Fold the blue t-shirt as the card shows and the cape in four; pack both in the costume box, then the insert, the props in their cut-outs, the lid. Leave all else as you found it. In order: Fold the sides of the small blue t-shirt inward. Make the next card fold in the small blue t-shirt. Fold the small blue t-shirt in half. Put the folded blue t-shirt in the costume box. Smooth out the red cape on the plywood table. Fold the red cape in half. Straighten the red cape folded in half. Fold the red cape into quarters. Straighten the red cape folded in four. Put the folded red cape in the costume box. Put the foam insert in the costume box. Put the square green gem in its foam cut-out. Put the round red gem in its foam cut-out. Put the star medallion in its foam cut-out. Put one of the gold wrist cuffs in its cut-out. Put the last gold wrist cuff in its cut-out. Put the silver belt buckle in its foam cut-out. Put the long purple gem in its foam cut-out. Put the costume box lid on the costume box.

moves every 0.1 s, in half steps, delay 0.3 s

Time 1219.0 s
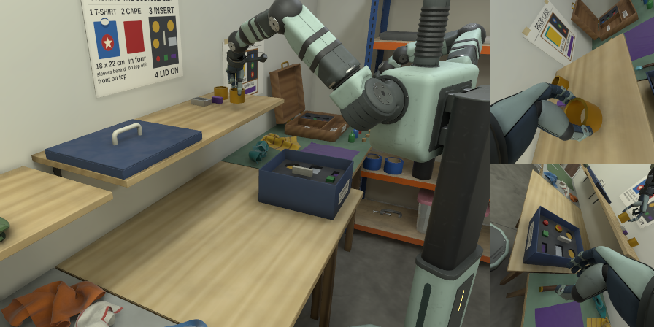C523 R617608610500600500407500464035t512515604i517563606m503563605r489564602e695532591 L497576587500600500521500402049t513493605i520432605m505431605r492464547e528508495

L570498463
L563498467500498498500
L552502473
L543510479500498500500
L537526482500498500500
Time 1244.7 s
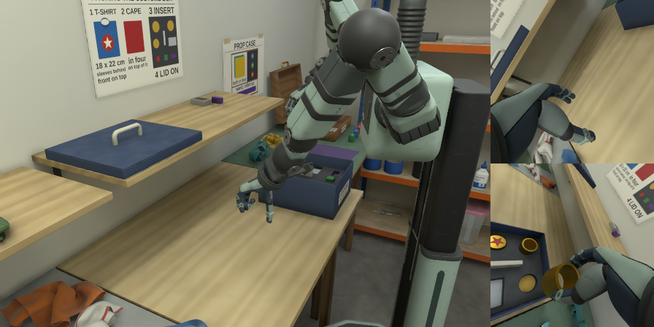C523 R552608603500600500402500480049t513505604i520566605m505568605r491536547e572503583 L506623452500600500574500433067t513501605i520422605m505421605r492466555e548518400

R489560494
R489554494
R491550496
R493546495
R498540498
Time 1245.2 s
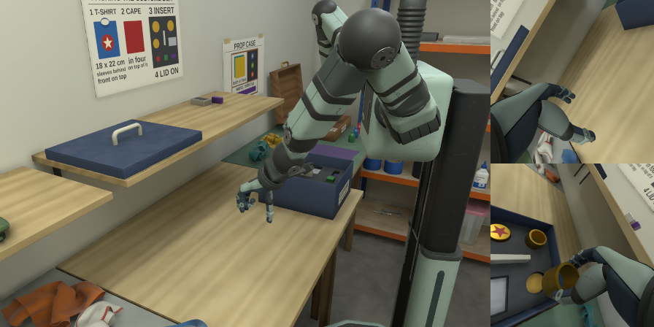C523 R549625602501600500402501480049t513505604i520566605m505568605r491536547e568515595 L506623452500600500574500433067t513501605i520422605m505421605r492466555e548518400

R502536500
R502530500
R502526498
R502522498
R502516500500500502500
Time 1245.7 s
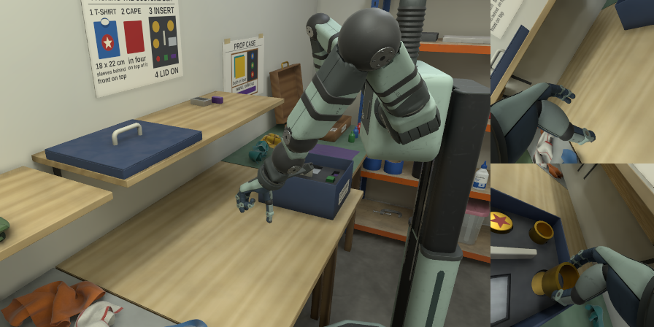C523 R548635601501600500402501480049t513505604i520566605m505568605r491536547e566524600 L506623452500600500574500433067t513501605i520422605m505421605r492466555e548518400

R502510500
R502506500
hold
hold
hold
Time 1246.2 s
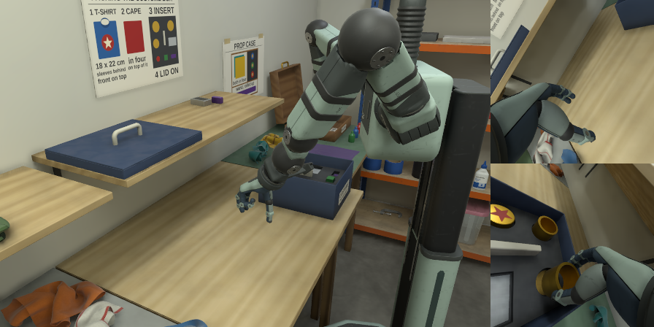C523 R548640601500600500402500480049t513505604i520566605m505568605r491536547e565529604 L506623452500600500574500433067t513501605i520422605m505421605r492466555e548518400

R502502498498500500500
R499506496
R499508496498500500500
R499506496498500500500
R500508498
R502508498
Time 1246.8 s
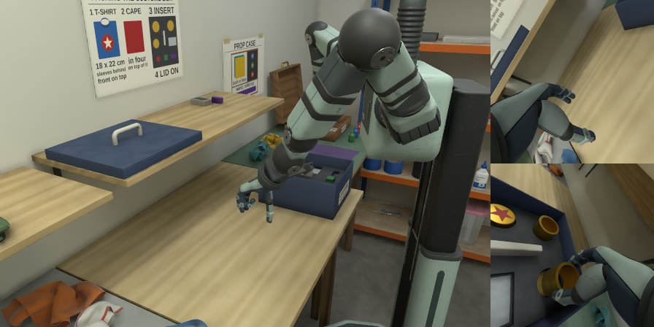C523 R548642601500600499402500480049t513505604i520566605m505568605r491536547e565530604 L506623452500600500574500433067t513501605i520422605m505421605r492466555e548518400

R502508500498500500500
R502508500
R502508500500500500500
R502508500
R502508500
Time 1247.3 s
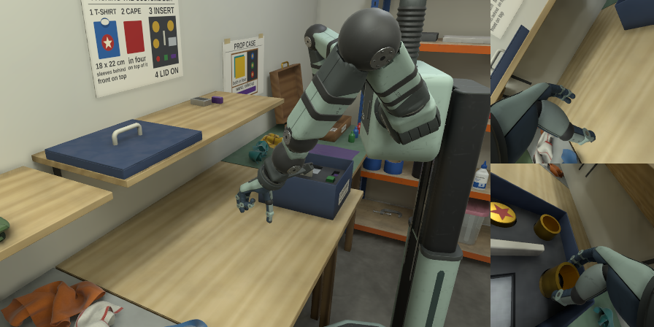C523 R547644601500600497402499480049t513505604i520566605m505568605r491536547e565533606 L506623452500600500574500433067t513501605i520422605m505421605r492466555e548518400

R502508498
R502508498
R502508500
R502510500
R502510500
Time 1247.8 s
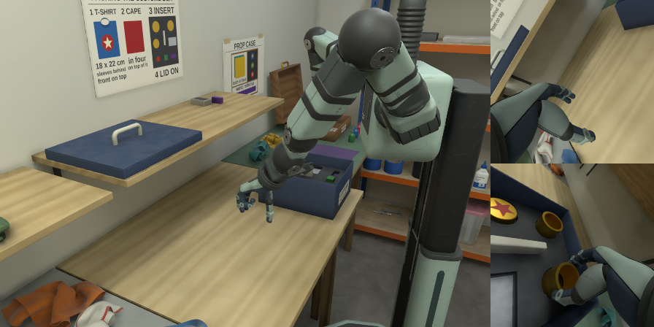C523 R547647601500600498402499480049t513505604i520566605m505568605r491536547e565536607 L506623452500600500574500433067t513501605i520422605m505421605r492466555e548518400

hold
R502498500
hold
hold
hold
hold
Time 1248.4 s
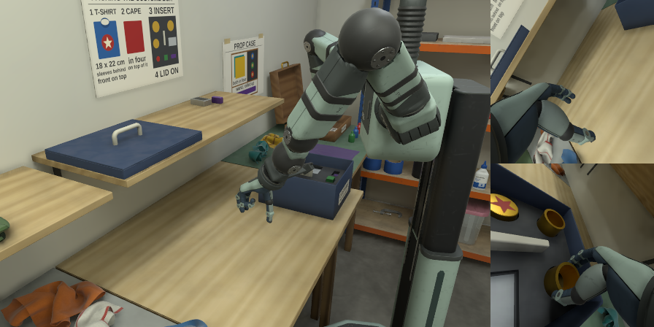C523 R547649601500600498402499480049t513505604i520566605m505567605r491536547e565537608 L506623452500600500574500433067t513501605i520422605m505421605r492466555e548518400

hold
Rt500513500i499493499m501494500r500501500
Rt500506500i499497500m500497500
R504500499t500499500i500501500m499500500r500499500
Rm500501500r500499500
Ri500501500
Rt500499500i500501500m500501500
Rt500498500i500502500m500502500
Rt500494500i500506500m500507499r500500501
Ri500510500m500509500r500499504
Rt500497500i500508500m500507500r500499506
Rt500501500m500503500r500499506
Rt500502500r500499505
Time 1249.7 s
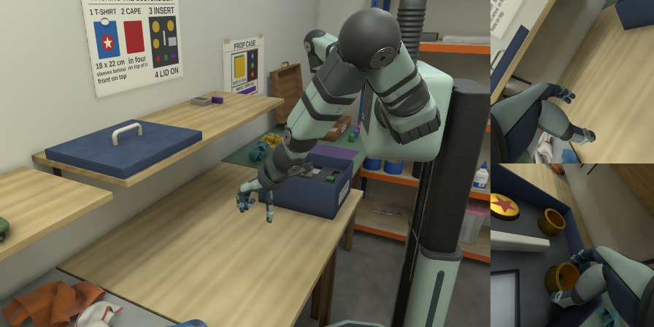C523 R547649601500600498402499480060t512500604i520572605m505573605r491535547e565537608 L506623452500600500574500433067t513501605i520422605m505421605r492466555e548518400

Rt500502500
hold
hold
R502490498
R502480498
